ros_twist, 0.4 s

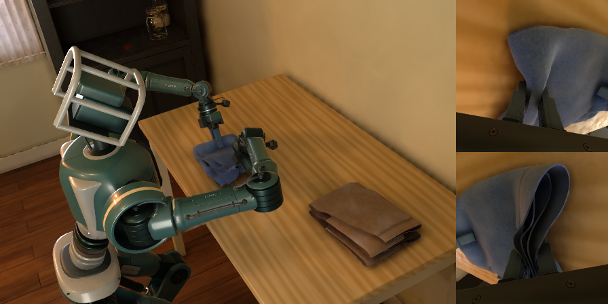R 456 66 827, -1 51 -86, 5 -86 -51, 14. L 450 237 822, 1 -45 -89, 5 -89 45, 17. Base. Camera -60 -1142 1834, 30 76 -58, 90 -43 -10

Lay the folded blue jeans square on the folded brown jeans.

right_twist: {linear: {x: -0.001, y: -0.004, z: 0.033}, angular: {x: 0.07, y: 0.00, z: -0.02}}
right_gripper: {position: 0.009}
left_twist: {linear: {x: 0.001, y: 0.004, z: 0.036}, angular: {x: -0.11, y: -0.01, z: 0.00}}
left_gripper: {position: 0.009}
cmd_vel: {linear: {x: 0.000, y: 0.000}, angular: {z: 0.000}}
